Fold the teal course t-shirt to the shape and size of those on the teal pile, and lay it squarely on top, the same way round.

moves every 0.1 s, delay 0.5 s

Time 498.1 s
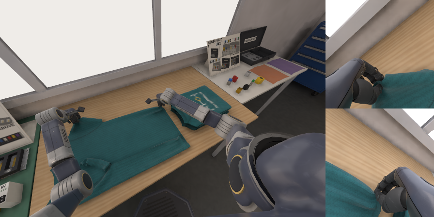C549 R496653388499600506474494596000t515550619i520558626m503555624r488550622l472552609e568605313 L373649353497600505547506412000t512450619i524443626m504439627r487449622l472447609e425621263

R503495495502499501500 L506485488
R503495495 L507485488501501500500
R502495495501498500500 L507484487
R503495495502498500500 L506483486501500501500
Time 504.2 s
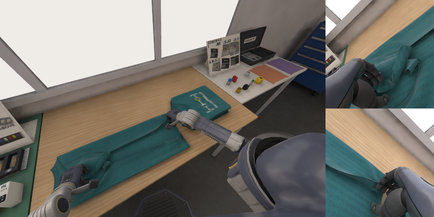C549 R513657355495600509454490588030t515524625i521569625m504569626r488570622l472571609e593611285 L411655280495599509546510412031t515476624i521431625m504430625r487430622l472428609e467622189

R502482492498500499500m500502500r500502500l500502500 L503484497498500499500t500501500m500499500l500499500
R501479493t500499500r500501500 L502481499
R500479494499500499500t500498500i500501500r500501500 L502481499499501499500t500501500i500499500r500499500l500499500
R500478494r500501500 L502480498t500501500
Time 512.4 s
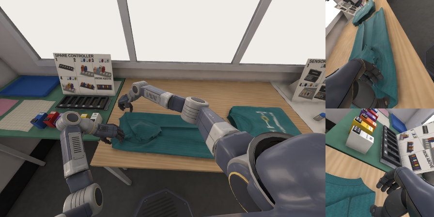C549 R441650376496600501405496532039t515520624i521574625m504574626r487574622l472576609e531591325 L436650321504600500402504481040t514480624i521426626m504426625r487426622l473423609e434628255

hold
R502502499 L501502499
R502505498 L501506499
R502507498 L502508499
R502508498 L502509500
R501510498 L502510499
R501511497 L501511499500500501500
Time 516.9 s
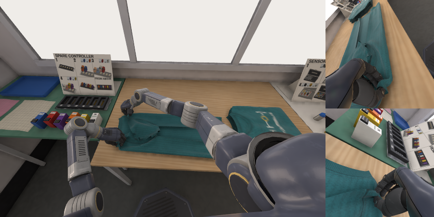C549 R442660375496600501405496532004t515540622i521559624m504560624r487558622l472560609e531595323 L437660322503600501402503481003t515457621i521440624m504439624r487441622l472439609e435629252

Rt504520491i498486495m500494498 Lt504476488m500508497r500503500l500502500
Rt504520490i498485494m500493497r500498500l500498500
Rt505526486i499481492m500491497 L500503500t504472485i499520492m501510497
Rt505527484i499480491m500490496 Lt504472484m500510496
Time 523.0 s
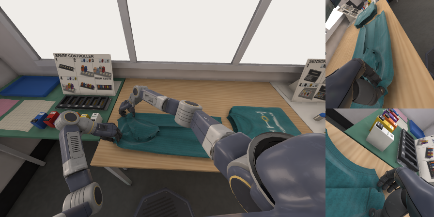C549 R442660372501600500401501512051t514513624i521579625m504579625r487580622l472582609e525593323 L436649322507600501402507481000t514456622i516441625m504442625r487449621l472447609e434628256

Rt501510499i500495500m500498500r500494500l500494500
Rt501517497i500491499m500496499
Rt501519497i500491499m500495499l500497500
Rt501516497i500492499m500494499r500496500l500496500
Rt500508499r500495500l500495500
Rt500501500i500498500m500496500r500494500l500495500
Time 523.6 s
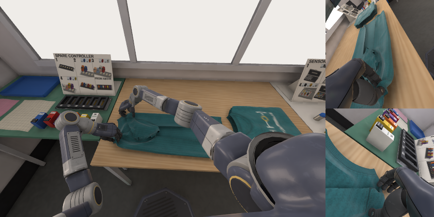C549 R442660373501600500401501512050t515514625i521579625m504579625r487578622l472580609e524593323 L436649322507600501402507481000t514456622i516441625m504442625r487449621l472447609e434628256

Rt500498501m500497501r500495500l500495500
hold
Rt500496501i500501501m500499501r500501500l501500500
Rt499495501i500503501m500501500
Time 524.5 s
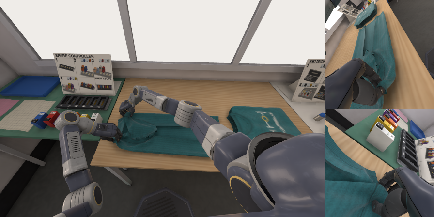C549 R442660372501600500401501512025t516530623i521568624m504571625r487567622l472569609e525593323 L436649322507600501402507481000t514456622i516441625m504442625r487449621l472447609e434627256

R501502499t501512497i500494499m500495500r500498500l500498500
Rt501509497i500495499m500496500r500497500l500498500
Rt502511496i500493498m500495499r500497500l500497500
Rm500495499r500497500l500497500
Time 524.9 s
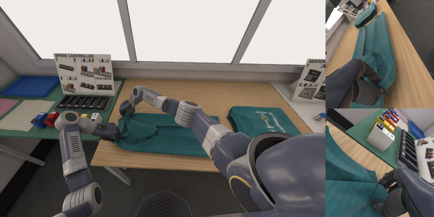C549 R442660372501600500401501512020t515532623i521566624m504570624r487566622l472568609e525593323 L436649322507600501402507481000t514456622i516441625m504442625r487449621l472447609e434628256

Rt502513495i500492498m500494499
Rt502514494i500491497m500494499r500498500l500498500
Rt503522489i500486495m500492498
Rt503523488i499485494m500492497r500498500l501498500
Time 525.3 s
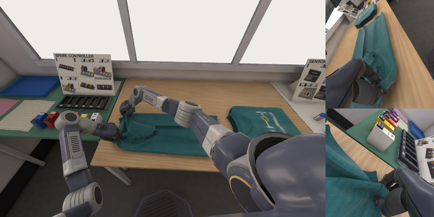C549 R442660372501600500401501511007t516541621i520561624m504566624r487564622l472566609e525593322 L436649322507600501402507481000t514456622i516441625m504442625r487449621l472447609e434628256

Rt504525487i499484494m500491497
Rt504525486r500498500
Rt504525486i499483493m501491497l500499500
Rt504526486i499482493r500498499l500498500
Rm501491497r500498499
hold
Rt504527486i500481493m500491497r500498500
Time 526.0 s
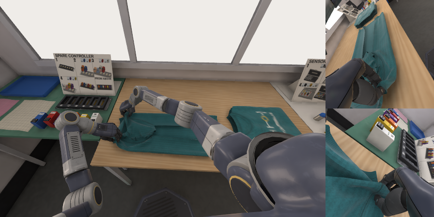C549 R442660372501600500401501511002t516543621i521560624m504562624r487560622l473561609e525593322 L436649322507600501402507481000t514456622i516441625m504442625r487449621l472447609e434628256

hold
Rt504527485r500497500l500499500
R502502498500500500500t504528484i497480492m500490496l500498500
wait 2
Rr501498499
hold
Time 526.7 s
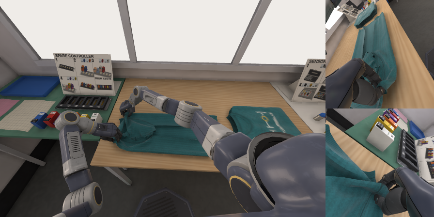C549 R442660372501600500401501512001t516544621i523560625m504561624r487558622l473559609e525593322 L436649322507600501402507481000t514456622i516441625m504442625r487449621l472447609e434628256

R502500500500501500500 L500497499
R502496499r500498500 L500494499
R502491499500501501500i500479491 L500492500500500499500
R501487499501501502500t505529484m501490496 L500490500
R501485499501501502500 L500488499501500499500
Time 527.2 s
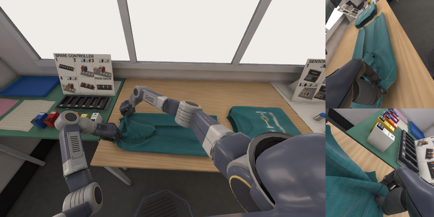C549 R442660372501600500401501511001t515544621i519560625m503560624r487557622l473557609e525593323 L436649322507600501402507481000t514456622i516441625m504442625r487449621l472447609e434628256

R502484499500502502500 L501487499501500498500e492497501
R501482498500502502500i504479492l500499500 L500487499e487497500
R501481499500501502500 L499486499500500499500e486497501
R501480499500501502500e508494505 L500485499500500498500e486496501
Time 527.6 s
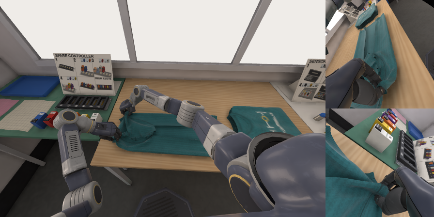C549 R443658372500600500401500512001t514544621i517560625m503560624r487556622l473557609e527593323 L436646322508600501402508481000t514456622i516441625m504442625r487449621l472447609e433627256

R501479499501502503500r500498499e509493505 L500484499e486495501
R501479499501502503500i501478491 L500484499500500498500e487495502
R501480498500501502500 L500484499501500498500e487495502
R501480499500501502500 L500485499501500498500e488495502
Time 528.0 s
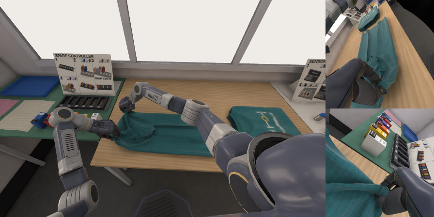C549 R442651372497600501401496514001t514544621i517560625m503560625r487556622l473557609e532593324 L436641322510599502402510481000t514456622i516441625m504442625r487449621l472447609e430626257

R501480499500501503500 L499485500e488494503
R501481499500502503500 L500485500500499498500e489494503
R501482499 L500486499e490494503
R501484499500501502500 L500487499500500499500e492494503
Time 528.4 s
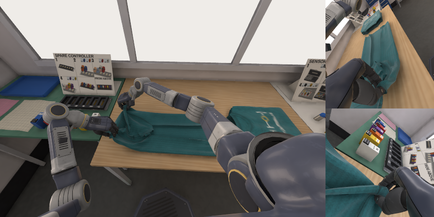C549 R443643372493600502402493517001t515544622i519560625m503560625r487556622l473556609e536591326 L435635322512599502403512481000t514456622i516441625m504442625r487449621l472447609e424624257

R501485499500501502500 L500489499500500499500e493495503
R502487499 L500490499500500499500e493496502
R501488498501501501500 L500491499501500499500e494496502
R501492498 L500494499
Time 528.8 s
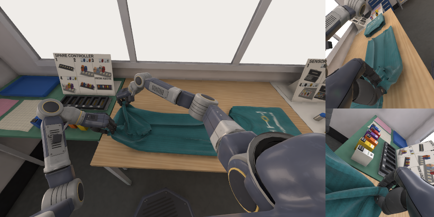C549 R443634372489599502402489519001t515544622i520560626m503560625r487555622l473556609e540589327 L435627322515599503403515481000t514456622i516441625m504442625r487449621l472447609e419622258

hold
L501499499
hold
hold
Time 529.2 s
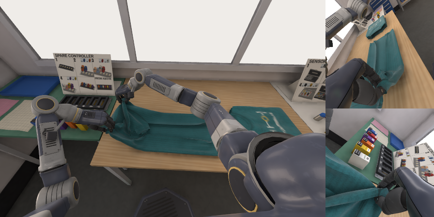C549 R443628372487599502403487520001t515544622i520560626m503560625r487555622l473556609e541587328 L435623322516599503403516481000t514456622i516441625m504442625r487449621l472447609e416620259

hold
hold
L501499499
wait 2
R500498499 L501499499
R501495499500500501500 L501495499500500499500
R502491500 L502491499500500498500
R502488500500501502500 L502488499500499498500e495496503
R502486499 L503487500501499498500e493495503
R502485499501501502500 L503485500501499498500e491493503
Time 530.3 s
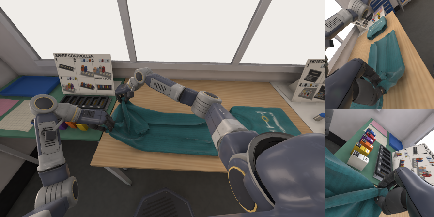C549 R443627372487599503403486520001t515544622i520560626m503560625r487555622l473556609e542586328 L435622322517599504403517481000t514456622i516441625m504442625r487449621l472447609e416620259

R502484500501501502500 L503483500501499497500e489492502
R502483500500501502500 L503482499501500497500e487491502
R502482500500502502500 L503481499501499497500e486490502
R503481500501502502500 L503481500500499497500e486490501
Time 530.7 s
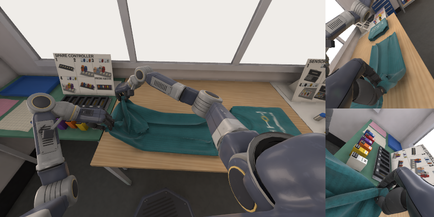C549 R443624372485599503403485521001t515544622i520560626m503560625r487555622l473556609e543586328 L436619322519598504404519480000t514456622i516441625m504442625r487449621l472447609e415619260

R503480499501501502500 L503481500500499497500e486489502
R503481499500501502500m501489496 L504481500501499496500e487489501
R502482500500501502500 L504481500501499496500e487489500
R502482500501501502500 L503482500501499497500e487488500
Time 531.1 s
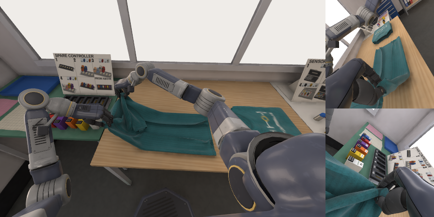C549 R444618372483598504404482522001t515544622i520560626m503560625r487555622l473556609e545584329 L437613322522597505405523479000t514456622i516441625m504442625r487449621l472447609e410616260

R502483500501501502500t505529483l500499500 L503483500501499497500e487488500
R503485500500501502500r500498500 L502484499e489490500
R503486499500501502500 L502486499501499498500e492491501
R502488499 L503488500501499497500e493492501
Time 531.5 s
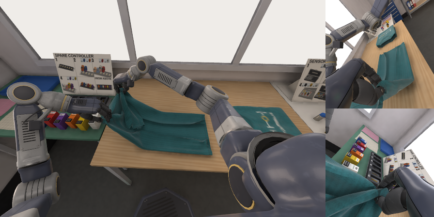C549 R445609373479598505405479524001t515544622i520560626m503560625r487555622l473556609e547581330 L439603323527596506406528478000t514456622i516441625m504442625r487449621l472447609e404611261

R501490499501501501500 L503490500e494493501
R501494499 L501494499
hold
hold
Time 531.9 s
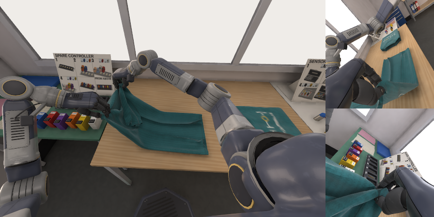C549 R445602373477597506406476525001t515544622i520560626m503559625r487555622l473555609e548579331 L440596323530595508408531478000t514456622i516441625m504442625r487449621l472447609e399607261

hold
hold
hold
hold
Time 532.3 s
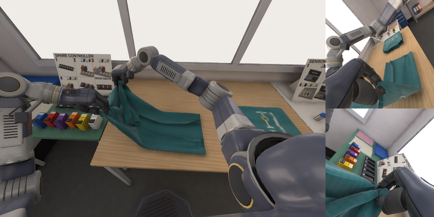C549 R445598373475597507407474526001t515544622i520560626m503559625r487555622l473555609e549578331 L440592323533594509409534477000t514456622i516441625m504442625r487449621l472447609e396604261

hold
R505499499500500501500 L506499499
R510499499 L512499499
R513499499 L515499499
R514498499500500501500 L516499499
R515498499 L517499498
R515499499 L518499498
R516499498500500501500 L519499499
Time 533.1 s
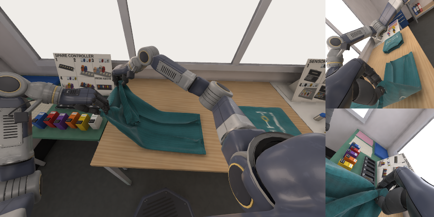C549 R446598373475597507407474526001t515544622i520560626m503559625r487555622l473555609e550578331 L441592323533594509409534477000t514456622i516441625m504442625r487449621l472447609e397604261

R517499499 L519498499
R518499499500500501500e514503496 L521498499
R519499498e514503496 L522499498
R521501499501500501500e516506494 L523501498500500500500
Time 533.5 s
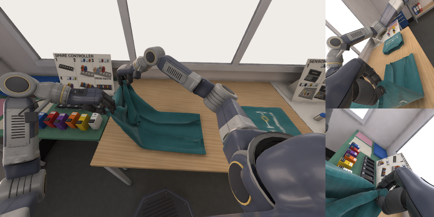C549 R452597374474596507407473526001t515544622i520560626m503559625r487555622l473555609e555580330 L448592323533594509409534477000t514456622i516441625m504442625r487449621l472447609e398605262

R523502499e517509492 L524502498500500501500
R525504499500500501500e518510491 L525503499500500502500
R526504499500500502500e518510490 L526504499499500502500
R527504499500500502500 L527504498499500502500
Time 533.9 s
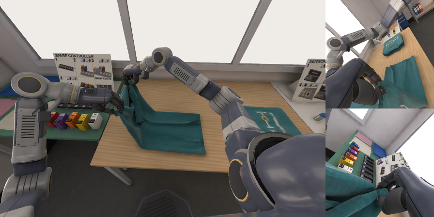C549 R459597373472596508408471526001t515544622i520560626m503559625r487555622l473555609e561582328 L456591323533594508409534477000t514456622i516441625m504442625r487449621l472447609e401606264

R526505498 L526505498500500503500
R523510498500500501500 L524510498500500503500
R520513498 L521515498499500504500e506500505
R518515498500500501500 L520517498499501504500
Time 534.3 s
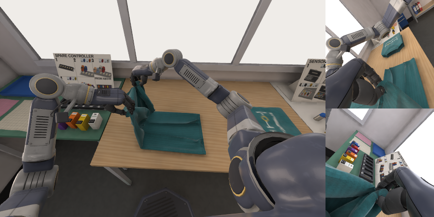C549 R467598373471595509408470526001t515544622i520560626m503559625r487555622l473555609e569586325 L465592323532595508408533477000t514456622i516441625m504442625r487449621l472447609e404606267

R518516497 L520518497499501504500
R519516497501500501500 L521518497499500505500
R519516497 L521518497499500505500
R519516497e509510487 L521518497500501505500
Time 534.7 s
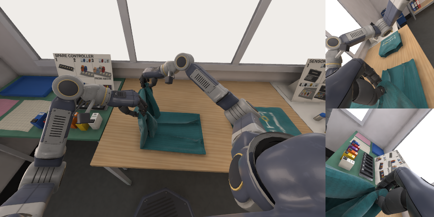C549 R480602373468594509409467526001t515544622i520560626m503559625r487555622l473555609e576591319 L477596323527596507407528477000t514456622i516441625m504442625r487449621l472447609e407606270

R519516498500500501500e508509487 L521518498500501505500
R519517498e506511486 L521518498499500504500
R519517497e505511486 L521518498499500504500
R518516497500500501500e505510486 L521518497499501505500
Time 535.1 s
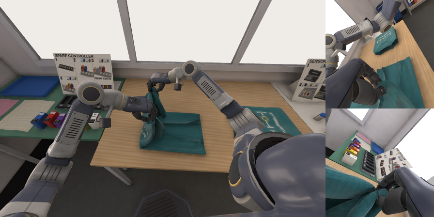C549 R488609372467594510410465526001t515544621i520560626m503559625r487555622l473555609e580598312 L486604322520598505405520477000t514456622i516441625m504442625r487449621l472447609e411607272

R518516497 L521518497499501505500
R519516498 L521518497499501505500
R519516498500500500500 L520518497499500504500
R518515497 L520517498500500504500
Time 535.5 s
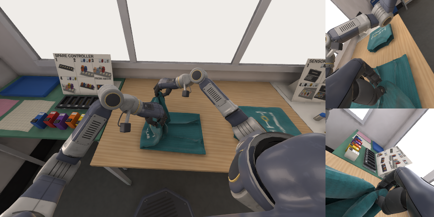C549 R496616372465593510410464526001t515544621i520560626m503559625r487555622l473555609e584603306 L496612322513599503403513478000t514456622i516441625m504442625r487449621l472447609e415607275

R517515497500500501500 L520517497500501505500
R517515498 L520516497499501505500
R517515498 L519517497499500505500
R517514497501500500500 L518516498500500504500
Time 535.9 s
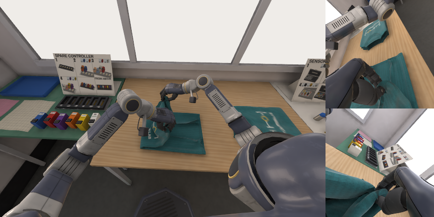C549 R505624371464593510411463526001t515544621i520560626m503559625r487555622l473555609e586608299 L505621321505600501402505479000t514456622i516441625m504442625r487449621l472447609e421607278

R516514497 L518515498500501504500
R515513498 L518515497499501504500e515494508
R515513498500500501500 L517515497499500504500
R515512498e503501495 L516514498500500504500
